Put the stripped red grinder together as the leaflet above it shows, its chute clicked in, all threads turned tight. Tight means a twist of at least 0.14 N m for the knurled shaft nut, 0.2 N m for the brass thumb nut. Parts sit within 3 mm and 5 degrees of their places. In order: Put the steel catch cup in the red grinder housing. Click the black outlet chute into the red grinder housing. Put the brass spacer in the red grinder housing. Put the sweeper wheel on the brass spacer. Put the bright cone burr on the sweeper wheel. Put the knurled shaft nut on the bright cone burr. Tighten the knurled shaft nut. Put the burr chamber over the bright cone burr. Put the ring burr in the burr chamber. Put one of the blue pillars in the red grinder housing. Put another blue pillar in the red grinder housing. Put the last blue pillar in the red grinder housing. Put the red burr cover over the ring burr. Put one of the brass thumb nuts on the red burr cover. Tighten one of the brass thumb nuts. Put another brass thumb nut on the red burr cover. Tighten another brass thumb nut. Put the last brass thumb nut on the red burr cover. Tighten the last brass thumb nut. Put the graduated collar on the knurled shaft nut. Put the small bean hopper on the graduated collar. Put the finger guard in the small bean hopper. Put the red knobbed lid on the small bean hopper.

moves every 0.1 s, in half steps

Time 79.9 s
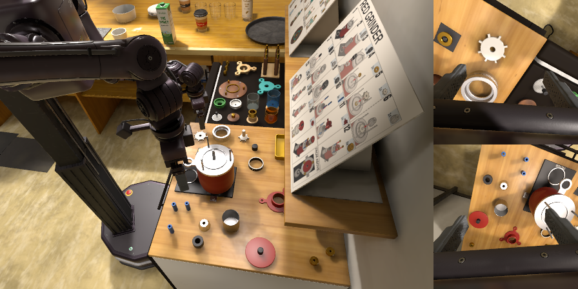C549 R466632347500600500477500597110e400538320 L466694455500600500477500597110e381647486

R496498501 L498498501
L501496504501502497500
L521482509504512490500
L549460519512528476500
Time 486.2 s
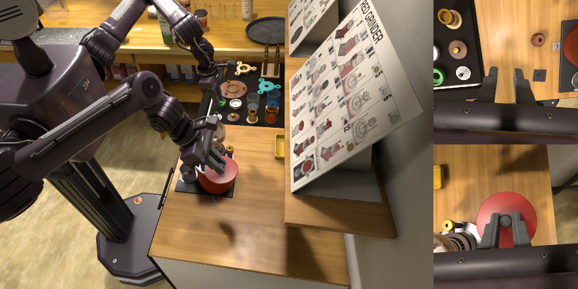C549 R490644358553585491483500401016e407578307 L488668448520598493466500406022e431584511

R464432571e481422566
R472446580e490434575
R480464590e504454578
R488484589e521476573
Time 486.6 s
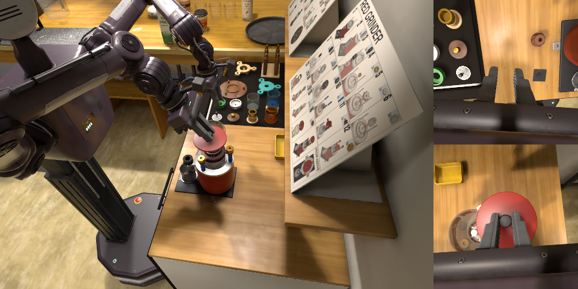C549 R484632375552585491483500401016e404563323 L488668448520598493466500406022e431584511

R492500581e528490564
R495516558
R495528536
R497528514
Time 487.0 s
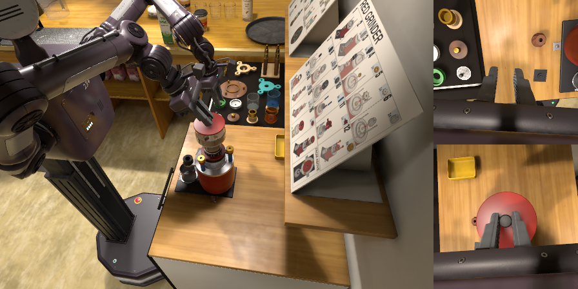C549 R484635389552585491483500401016e409562333 L489668449519598493466500406022e431584511

R496522501
R497512497
hold
hold
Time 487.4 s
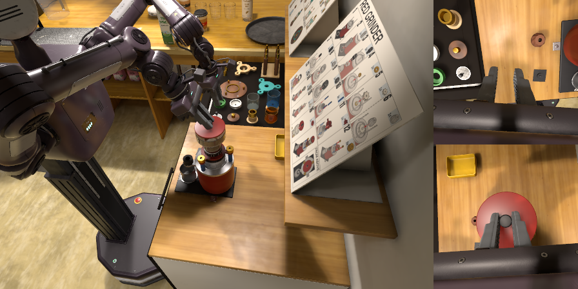C549 R484639390552585491483500401016e411563333 L488668448520598493466500406022e431584511

hold
hold
hold
R496498495
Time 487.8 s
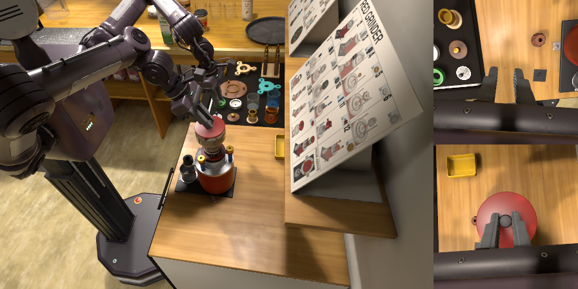C549 R484639390552585491483500401016e411563333 L488668448520598493466500406022e431584511

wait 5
R497500499
hold
R497502499
R497506499
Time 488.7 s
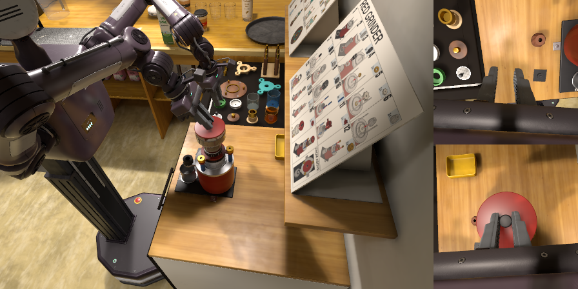C549 R484639390552585491483500401016e411563333 L488668448520598493466500406022e431584511

R497508497
R497508497
R497506497
R497504499
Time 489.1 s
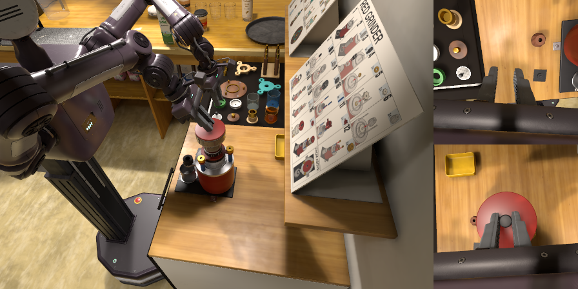C549 R483641390552585491483500401016e411564333 L488668448520598493466500406022e431584511

R497502499
R497504499
R497504497
R497504497
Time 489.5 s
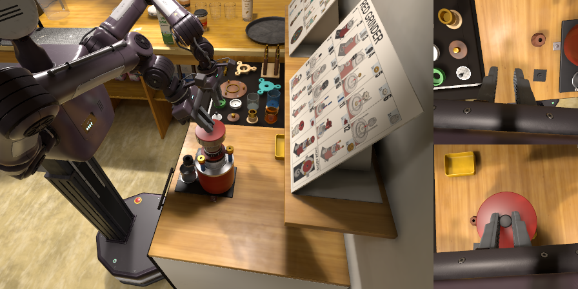C549 R484642390552585491483500401016e412564333 L488668448520598493466500406022e431584511

hold
R497502499
hold
R496500500500500500500
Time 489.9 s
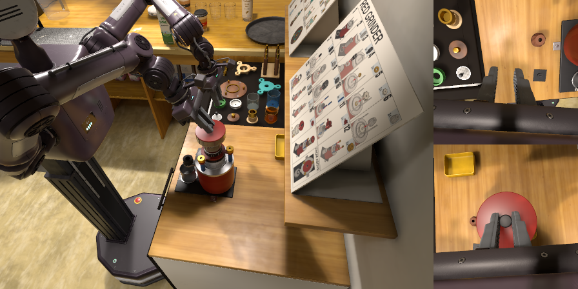C549 R484642390553585491483500401016e412564333 L488668448520598493466500406022e431584511

hold
R497500499500500500510
R497500497500500500509
hold
hold
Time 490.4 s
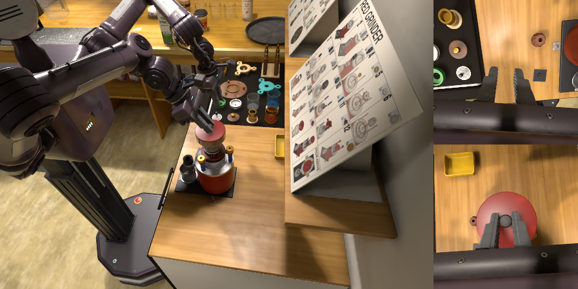C549 R483643390553585491483500401023e412564333 L488668448520598493466500406022e431584511

hold
hold
R497498499
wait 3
R497482497
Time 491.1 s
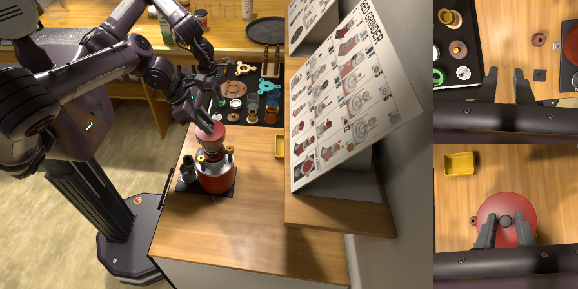C549 R484643390553585491483500401025e412564333 L488668448520598493466500406022e431584511

R495464493
R491456473500506504500
R483460448502514510500e466480486
R477484423503520514500e461482473
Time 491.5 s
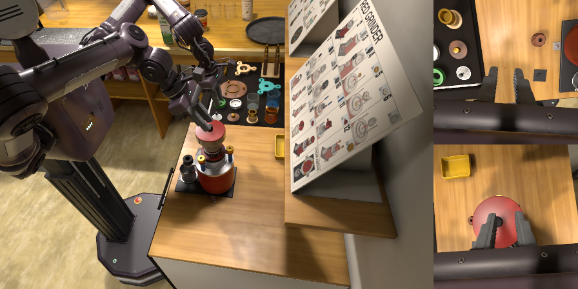C549 R482635384549587489478500402025e407561331 L488668448520598493466500406022e431584511

R474512405504522516500e475500458
R474536403505524517500e490518448
R475550406507524517500e498526447
R476560413507522517500e499530449
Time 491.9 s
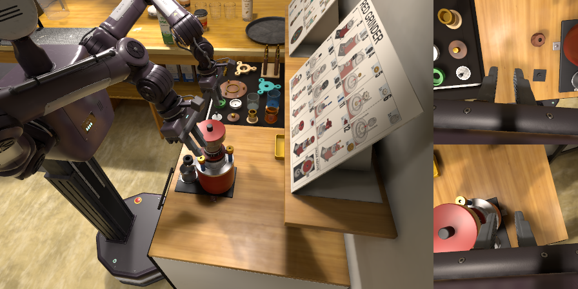C549 R477641364536592485461500408025e403563320 L488668448520598493466500406022e431584511

R475562417506520515500e499532451
R474562420505520513500e498534453
R476562424507520512500e497536456
R478560429507520512500
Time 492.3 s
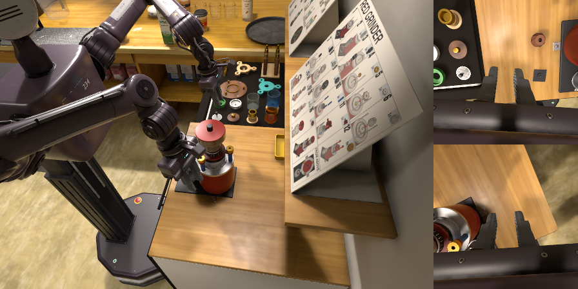C549 R472655346523596486448500415025e401571309 L488668448520598493466500406022e431584511

R480554435506518510500
R485544446506514509500
R485534458505510507500
R488522470503508503500
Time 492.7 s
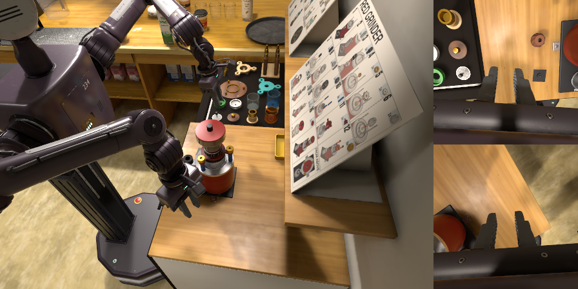C549 R469666334515598488439500421025e399577301 L489668448520598493466500406022e431584511

R493514481501506502500
R494508491
hold
hold
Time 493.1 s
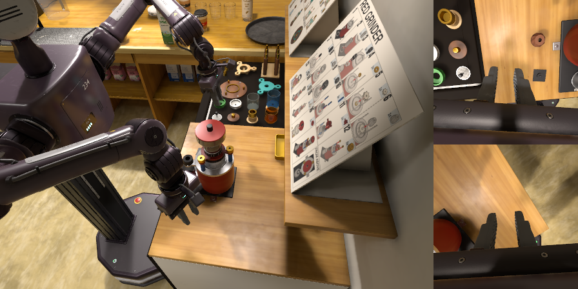C549 R468668332514598488437500423025e399579300 L488668448520598493466500406022e431584511

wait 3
R498498501
R499498503
hold
R498498501
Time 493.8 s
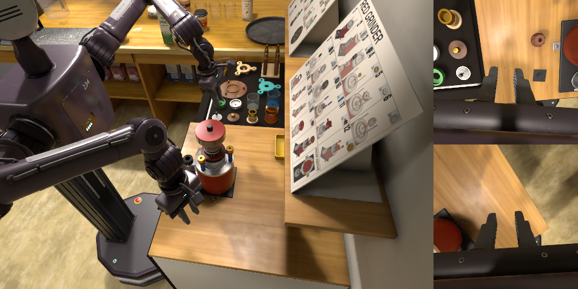C549 R468668332514598488437500423025e399579300 L488668448520598493466500406022e431584511

hold
hold
hold
hold
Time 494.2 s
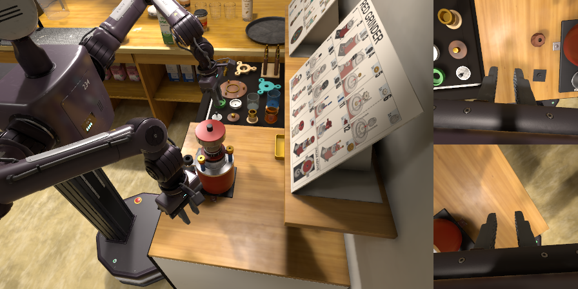C549 R468668332514598488437500423025e399579300 L488668448520598493466500406022e431584511

hold
hold
hold
hold
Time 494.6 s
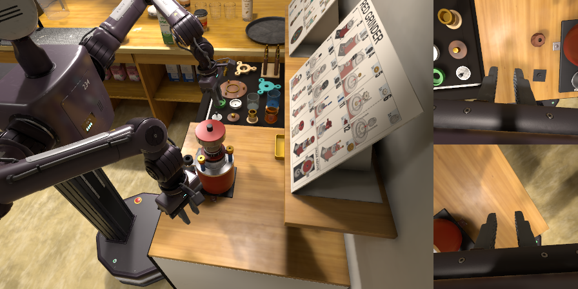C549 R468668332514598488437500423025e399579300 L488668448520598493466500406022e431584511

done
